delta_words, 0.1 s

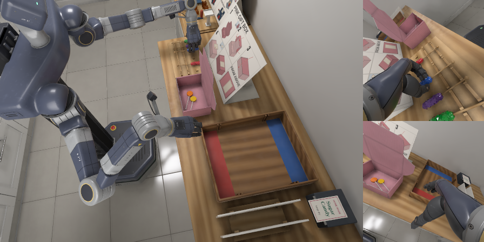R -36 745 364, -5 97 25, 98 0 18, 96, tips 15 -12 123, 21 106 124, 4 106 125, -13 107 122, -28 104 102. L 6 907 955, 0 100 5, -13 -5 99, 14, tips 15 -30 124, 24 -60 125, 6 -59 125, -10 -40 62, -21 -39 55. Base. Camera 1798, -5 88 47, 100 5 0

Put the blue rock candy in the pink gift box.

R right 0t500500500 L left 6 up 23 near 1 close 14t501490497i499506498m500506498r500500497l500500498 B500500500
